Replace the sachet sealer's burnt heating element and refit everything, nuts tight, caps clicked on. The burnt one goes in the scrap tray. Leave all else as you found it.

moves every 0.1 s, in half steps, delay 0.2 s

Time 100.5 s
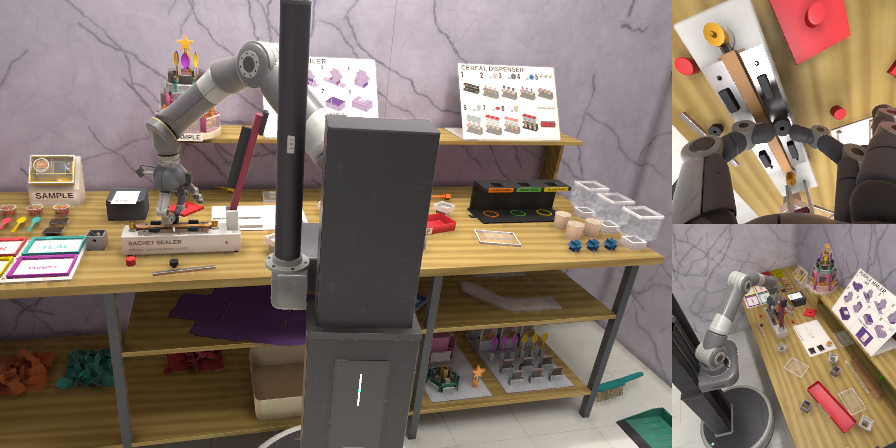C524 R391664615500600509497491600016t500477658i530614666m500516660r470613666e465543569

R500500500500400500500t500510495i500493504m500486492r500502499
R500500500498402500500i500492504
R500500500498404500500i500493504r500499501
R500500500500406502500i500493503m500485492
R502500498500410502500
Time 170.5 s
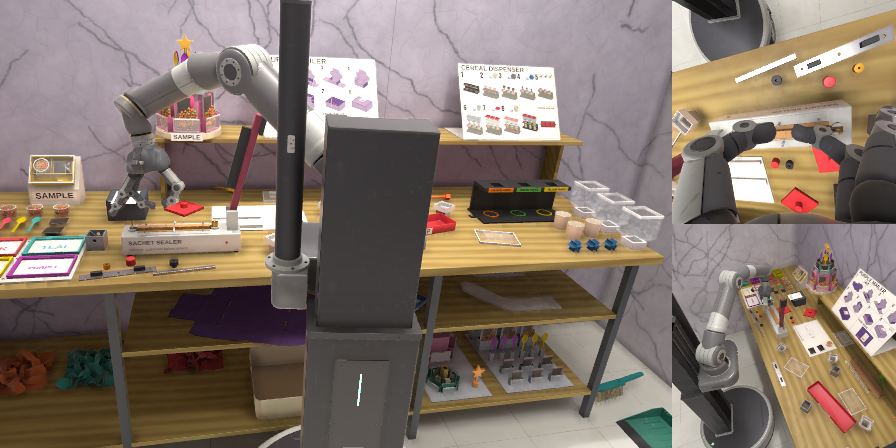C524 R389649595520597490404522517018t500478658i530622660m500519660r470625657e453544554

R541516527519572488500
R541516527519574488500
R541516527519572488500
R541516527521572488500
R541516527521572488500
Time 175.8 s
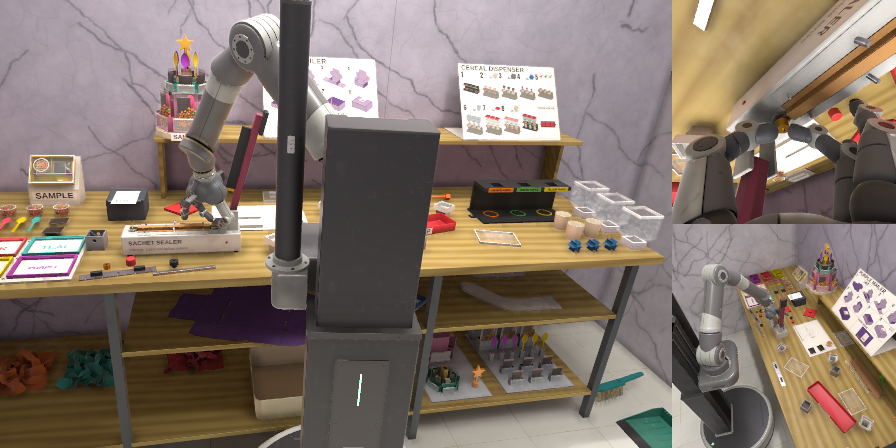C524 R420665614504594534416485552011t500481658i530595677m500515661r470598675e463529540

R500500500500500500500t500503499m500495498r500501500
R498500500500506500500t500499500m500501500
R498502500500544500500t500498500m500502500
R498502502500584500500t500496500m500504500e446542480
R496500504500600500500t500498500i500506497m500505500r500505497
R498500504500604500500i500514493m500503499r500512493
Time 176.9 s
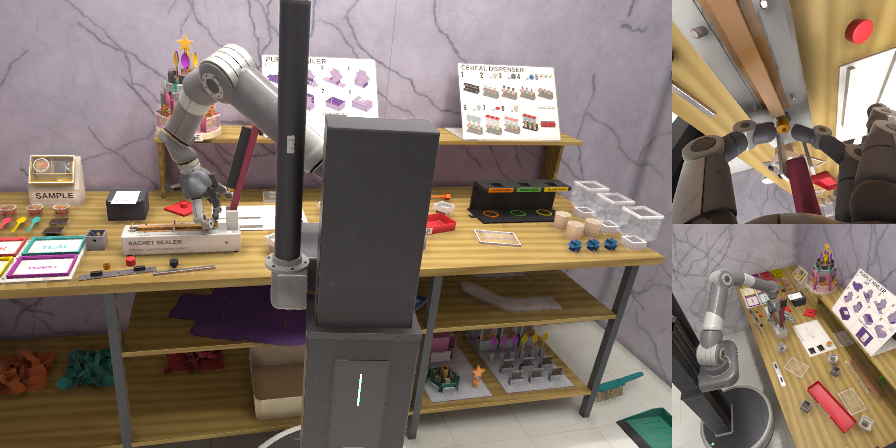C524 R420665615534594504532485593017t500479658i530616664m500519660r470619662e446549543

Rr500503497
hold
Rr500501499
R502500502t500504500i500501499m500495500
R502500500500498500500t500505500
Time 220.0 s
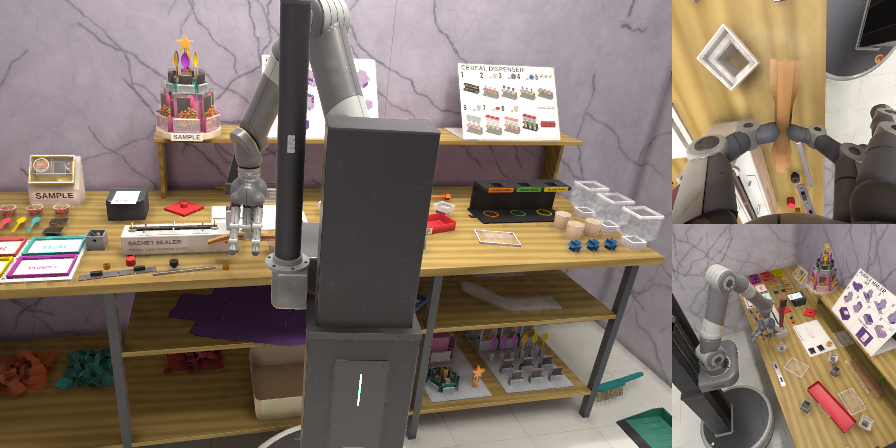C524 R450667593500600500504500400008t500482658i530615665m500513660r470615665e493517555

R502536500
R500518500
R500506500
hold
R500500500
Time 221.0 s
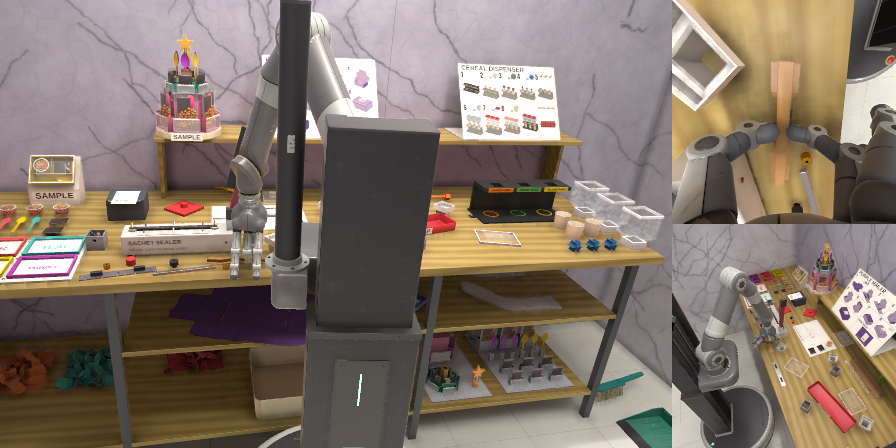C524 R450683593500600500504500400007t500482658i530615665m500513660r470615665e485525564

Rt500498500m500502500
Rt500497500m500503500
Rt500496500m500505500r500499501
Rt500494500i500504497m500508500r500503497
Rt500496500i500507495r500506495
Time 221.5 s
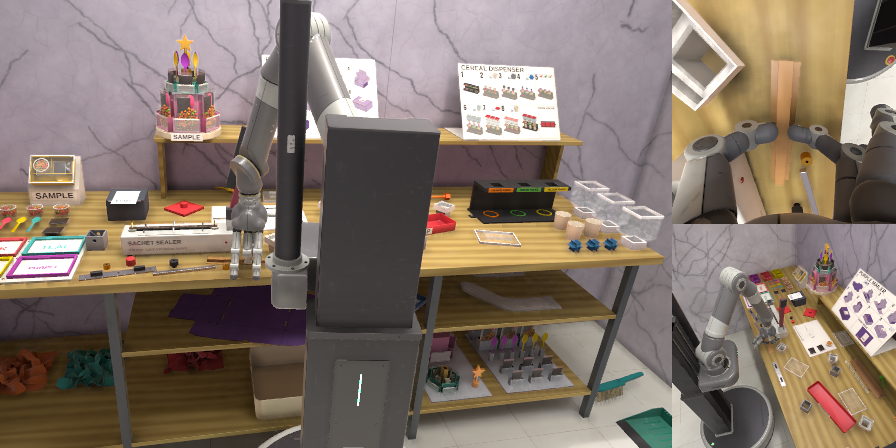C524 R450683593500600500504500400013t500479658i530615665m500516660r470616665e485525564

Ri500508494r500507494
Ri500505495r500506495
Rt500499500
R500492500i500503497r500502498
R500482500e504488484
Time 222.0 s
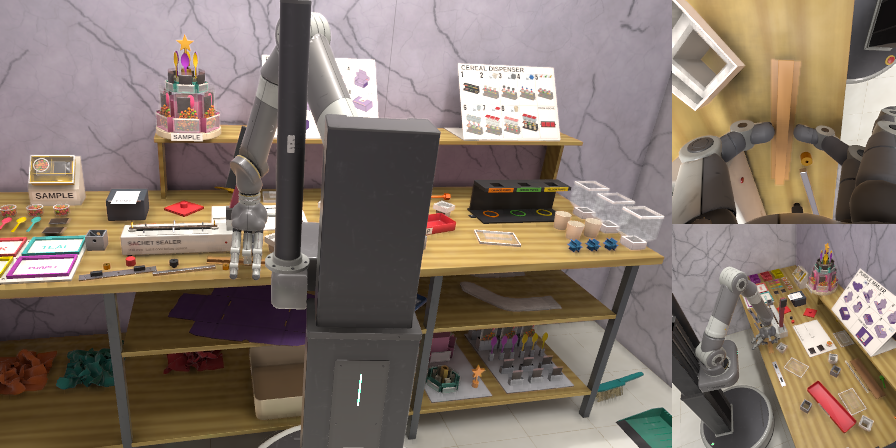C524 R450683593500600500504500400023t500476658i530621660m500522660r470623658e485525564

R500480500i500505496r500501499
Ri500505496r500503497
Ri500503497
Ri500501499
Ri500502498
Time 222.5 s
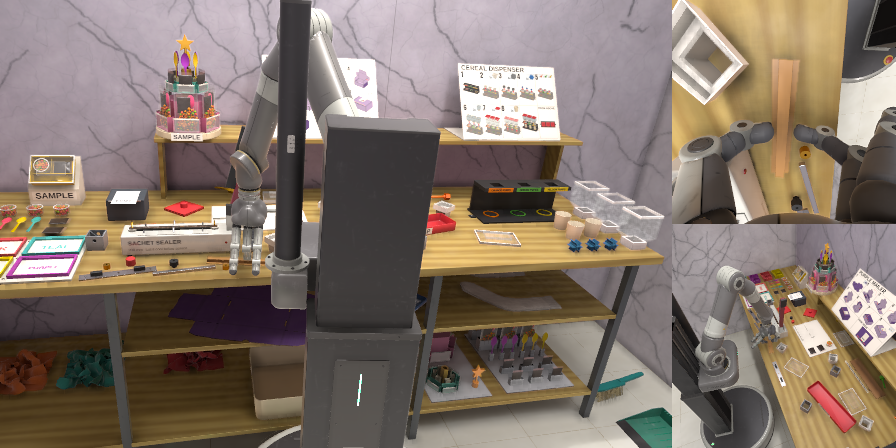C524 R450680593500600500504500400024t500475658i530624658m500522660r470622659e485523561

R500480500t500502499i500502498m500498499r500503498
R498448500500504500500t500507497i500499501m500489495r500500499
R488420501500518500500t500502499i500502498m500497499r500502498
R471406505500538500500t500507497i500499500m500490496r500497502
R457422509500556500500t500500502i500503497m500503503r500502498
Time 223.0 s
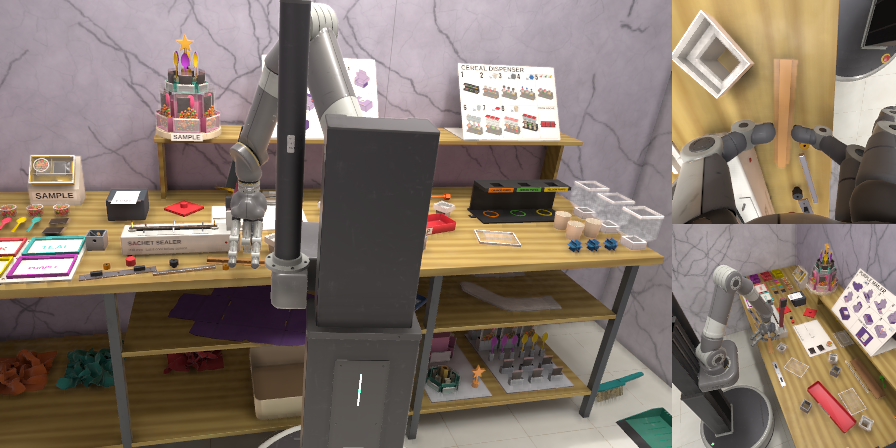C524 R449669593500600501498501400014t500479656i530622659m500516657r470623659e491518555

R446458512500570500500t500502500i500502498m500496500r500499501
R440486514498576500500t500498502i500503497m500505503r500503498
R440500514498578500500i500503497
R444504514500578500500i500503497e450522497
R444506514502576500500i500503497e449522492
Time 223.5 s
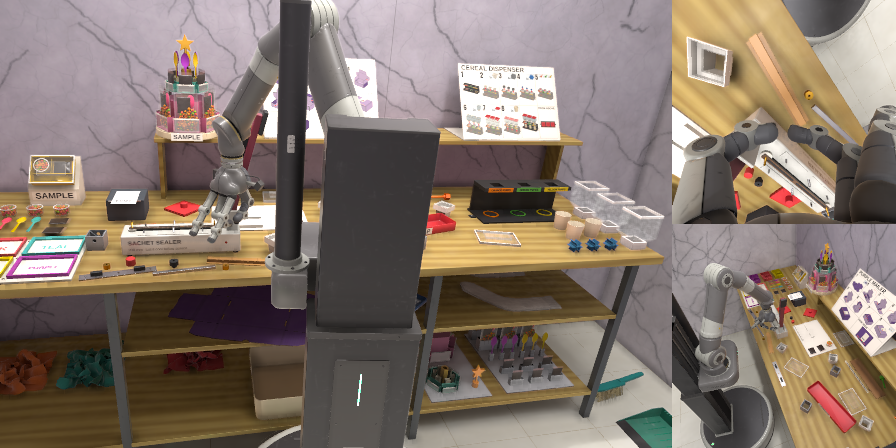C524 R436658596500600500443500418012t500480657i530619662m500516659r470624657e489517550

R440506514502576500500i500503497e450524495
R442506512500576502500i500503497e450526495
R444506512500576502500
R442504514502576500500i500505496
R442506514502576500500
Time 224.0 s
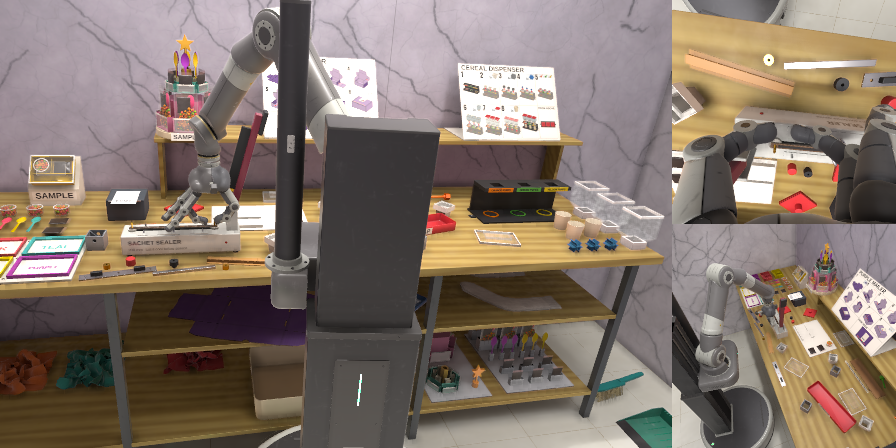C524 R419660600500600500401500487016t500479658i530616665m500518660r470625657e471525548

R442506514500576502500i500506495
R444504514500576502500i500505496
R444504514502576502500i500505496
R442506512502576502500
R442506512500576502500e450546482
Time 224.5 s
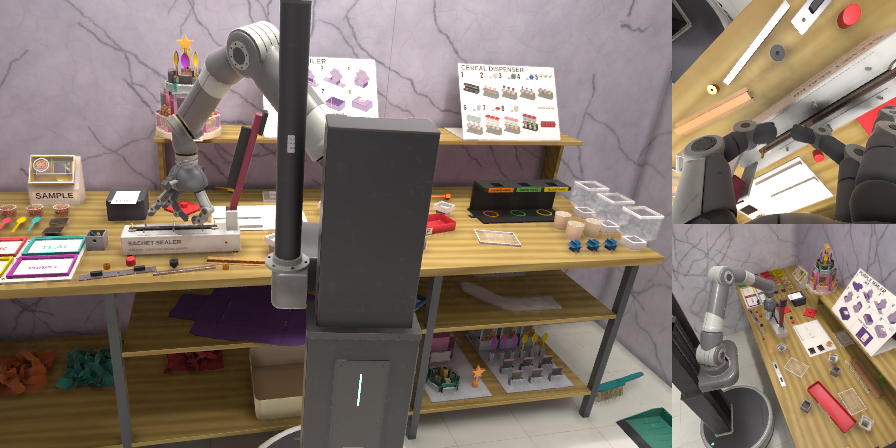C524 R402661604500600500418500558016t500479658i530623659m500518660r470625657e458535546

R446506514500574500500i500502498e454546483
R451506511502566500500e463542490
R463504510502552502500e473532493
R475502505500534502500
R488500503500518502500
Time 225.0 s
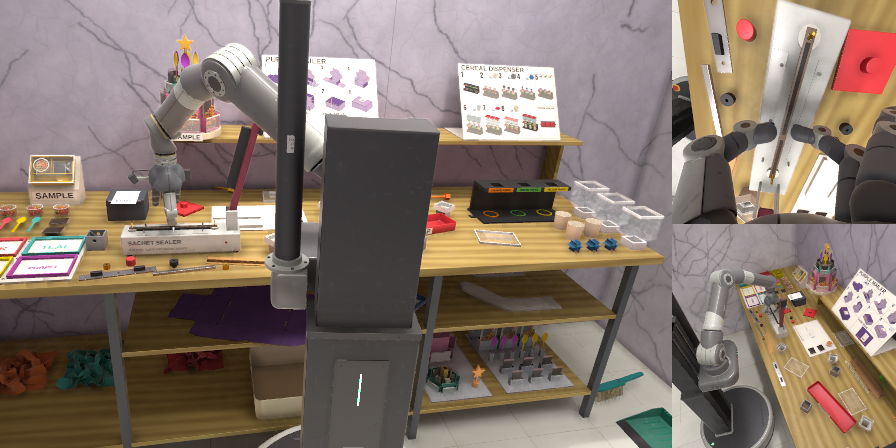C524 R388663607501600500471500596016t500479658i530623659m500518660r470625657e446547542

hold
R500500500
hold
R502500502
hold
hold
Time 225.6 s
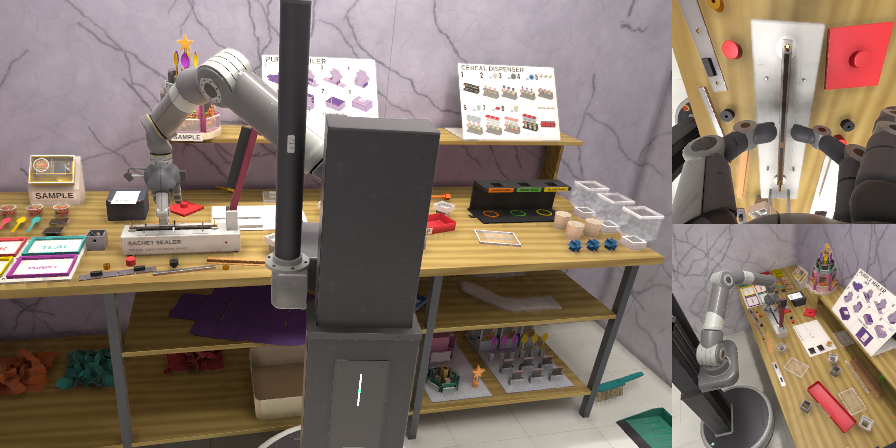C524 R386663607500600500479500598016t500479658i530623659m500518660r470625657e445548542

hold
R502510500
R502518500
R502522500
R500520500
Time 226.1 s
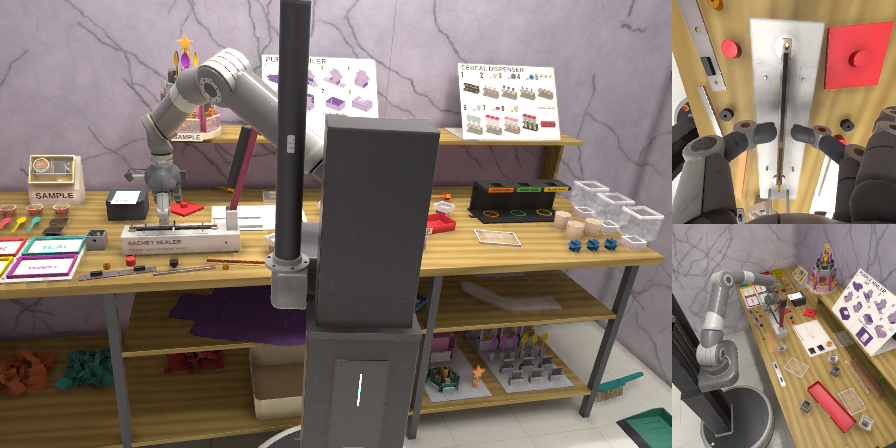C524 R386664608500600500478500598016t500479658i530623659m500518660r470625657e445549543

R500512500
hold
hold
Rt500504500i500502498m500496500
Rt500505500m500495500
Rt500505500m500495500
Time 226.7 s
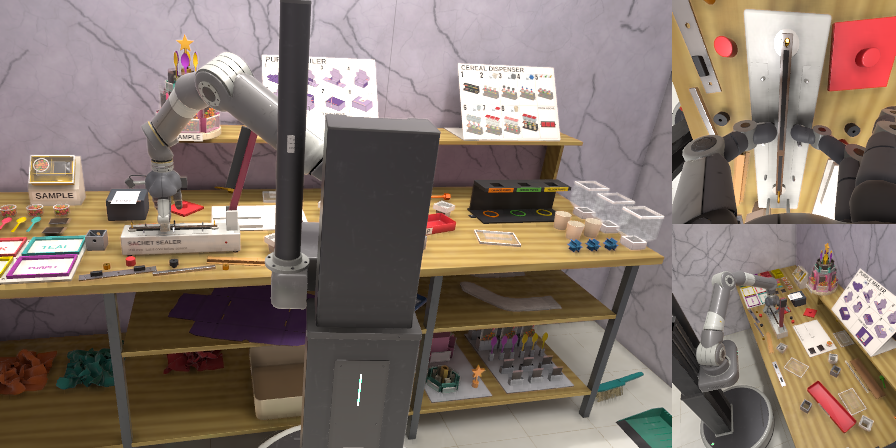C524 R387668608500600500478500598016t500479658i530623659m500518660r470625657e444550543

Rt500504500m500495500
Rt500504500m500495500
Rt500504500m500495500
Rt500500499m500499499
Rt500501498i500501499m500496497r500498501
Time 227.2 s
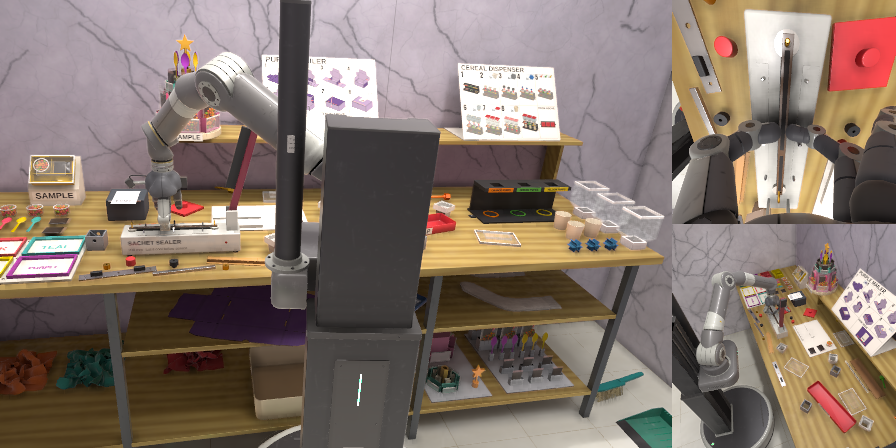C524 R387668608500600500478500598004t500485658i530622659m500512660r470625657e444550543

Rt500503497i500496503m500494496r500494505
Ri500492506r500493506
Ri500492506m500494497r500492506
Ri500495503r500492506
Ri500499501r500492506
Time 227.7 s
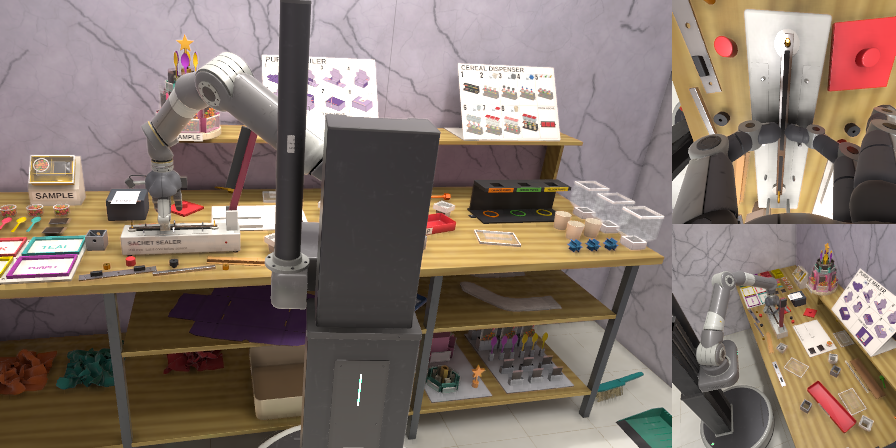C524 R387668608500600500478500598004t500484658i530612667m500511660r470619662e444550543

Ri500501499r500492505
R500498500r500492505
R500496500i500502499r500492505
R500492500r500492505
R502490500
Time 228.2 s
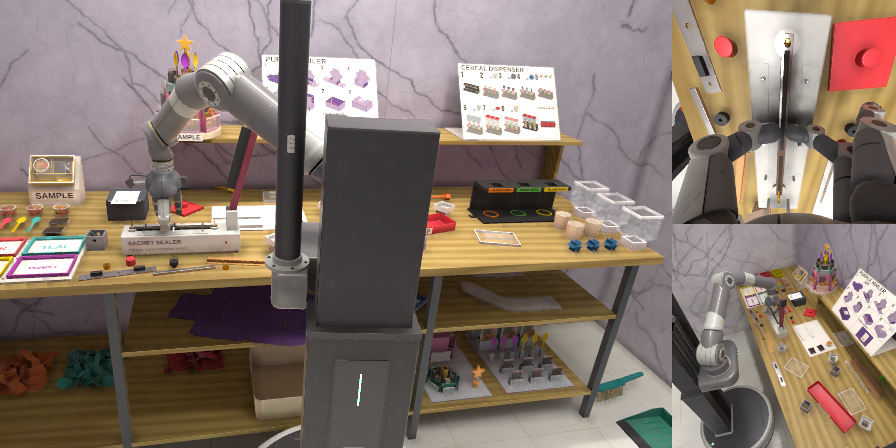C524 R387668608500600500478500598004t500484658i530605672m500511660r470607670e444550543

R502486500
R500484500
R500482500
R500482500
R500484500
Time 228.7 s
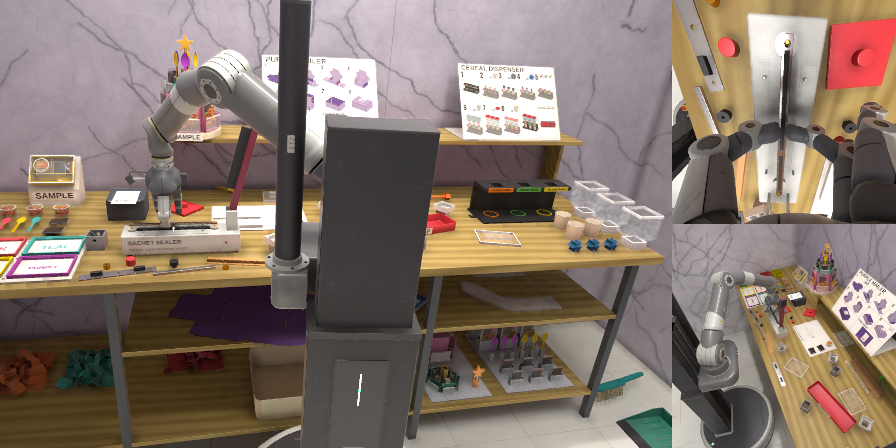C524 R387664608500600500478500598004t500484658i530606671m500511660r470599675e445548543

R500486500
hold
hold
hold
hold
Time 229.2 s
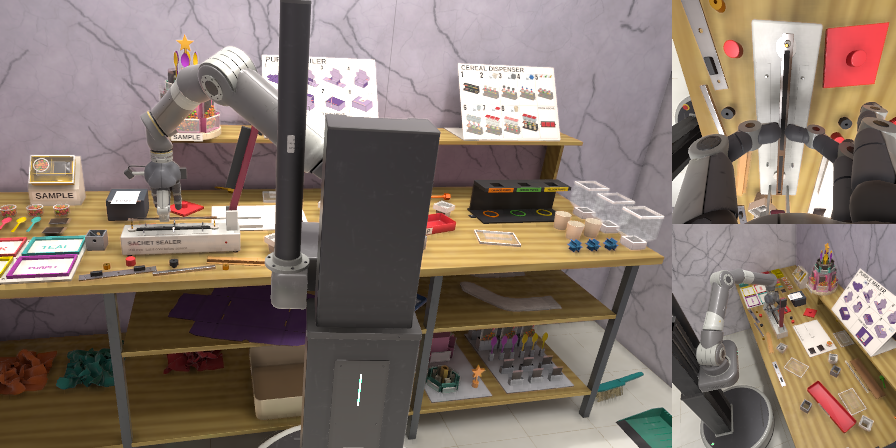C524 R386661608500600500478500598004t500484658i530606671m500511660r470599675e446547542

R502498500
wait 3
R507496511
R516488524
R531478548500498502500
R545472567500496502500
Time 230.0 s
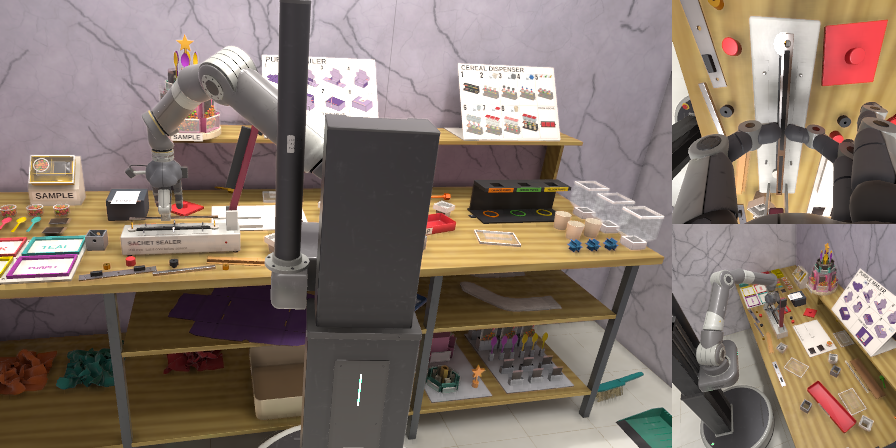C524 R388660610500600500479500598004t500484658i530606671m500511660r470599675e447547544

R561468583500496502500
R569466588500496502500
R579468583500496502500e534484540
R591476574500496502500e537482534
R600484561500496502500e543476531
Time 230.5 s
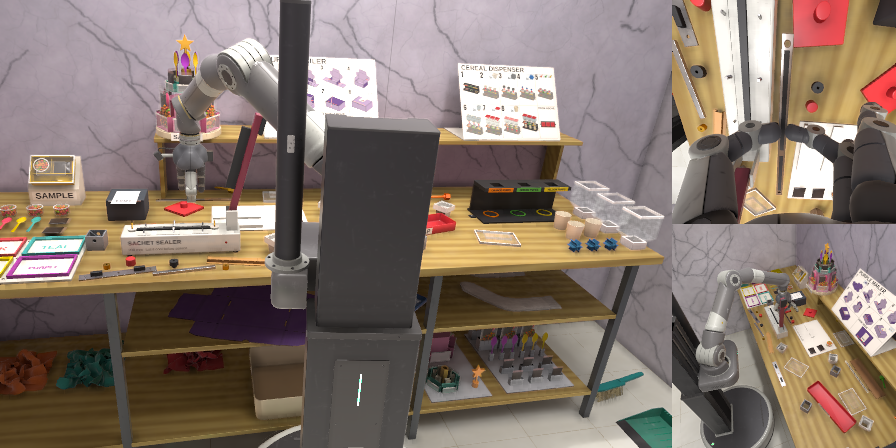C524 R403652630498600500475499597004t500484658i530606671m500511660r470599675e454543553

R609490550500496502500e547470527
R614494543502496502500e550470524
R616498539502496502500e550474522
R615500537500496502500e548478523
R615498535500496502500e548480525
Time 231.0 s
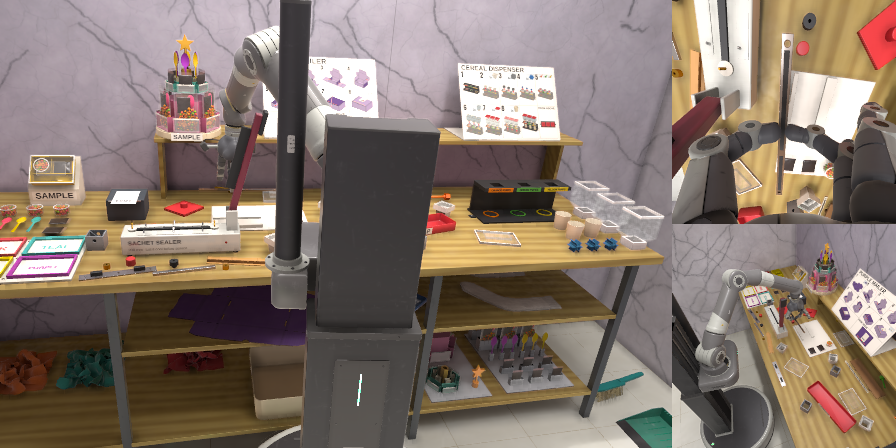C524 R436649646495600500471498596004t500484658i530607671m500511660r470599675e469535563

R615500533500496502500e548482523
R618500529500496502500e548486523
R620500525500496500500
R620498523500496500500
R619498517500496502500
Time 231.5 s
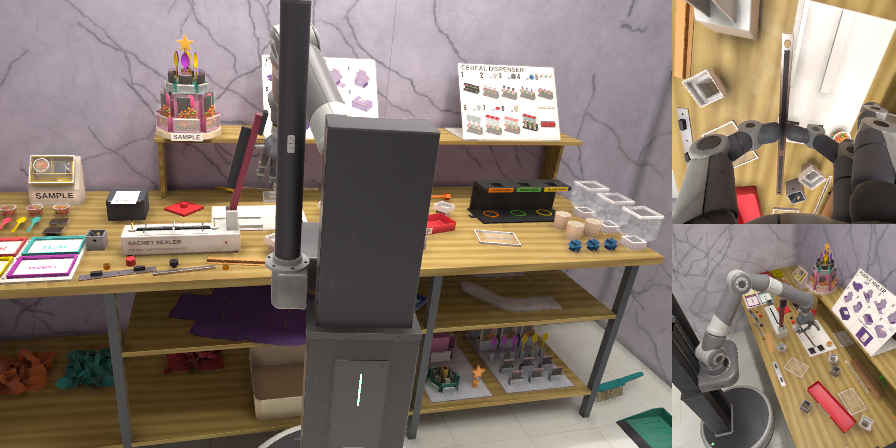C524 R465649654493600500467497594004t500484658i530607671m500511660r470599675e480531569

R621500513500496502500
R621500513502496502500
R619500513500496502500e546498521
R619498513500498502500e546504523
R619500513500498502500e550506524
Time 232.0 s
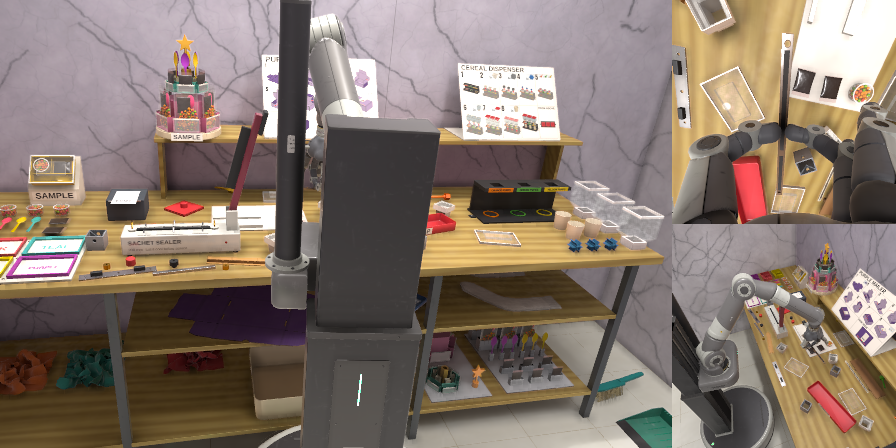C524 R502649659490599500462496593004t500484658i530607671m500511660r470599675e498528576

R621500513500496502500e554508526
R621500513502496502500e555510528
R619498513502496502500e555514526
R620498511500496502500e557520528
R621500513500496502500e559524531
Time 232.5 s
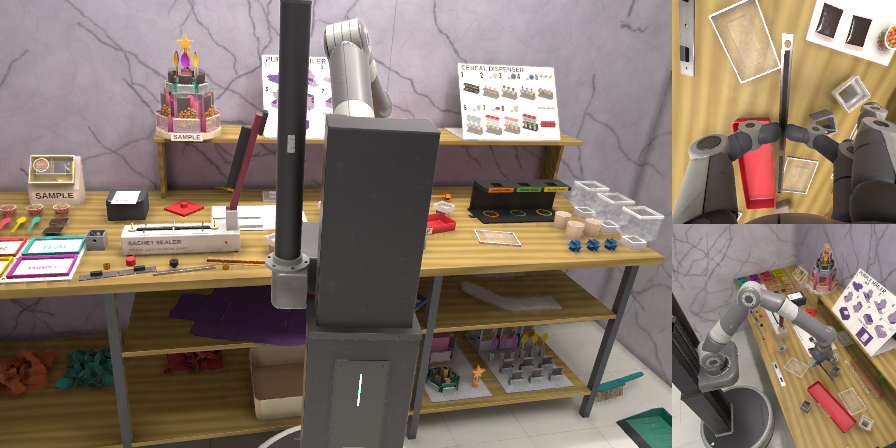C524 R536649663487599500459495591004t500484658i530607671m500511660r470599675e513531583

R621504513502496502500
R615520513
R603538511502498500500
R566562507
R530578503
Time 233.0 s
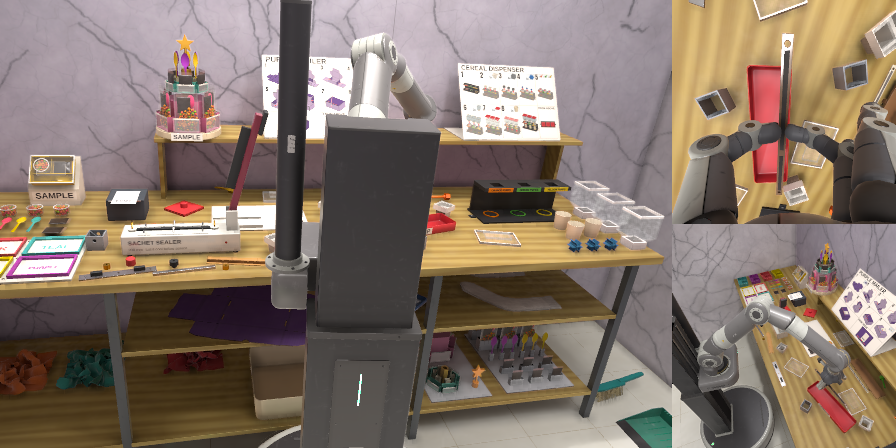C524 R568653666485599500456494590004t500484658i530607671m500511660r470599675e531540592

R504564502
R500540500
R500516498
hold
R498498502500498500500
